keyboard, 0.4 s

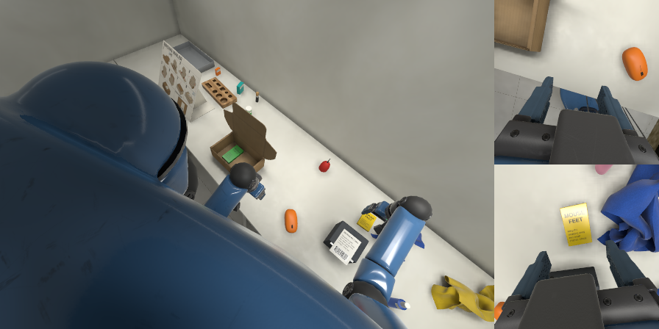R 526 785 193, 9 99 10, 73 0 -68, 85. L 27 702 286, 17 97 19, 75 0 -67, 69. Base. Camera 890, 0 87 50, 100 0 0

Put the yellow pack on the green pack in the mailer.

R> d7 f18 w7 x3
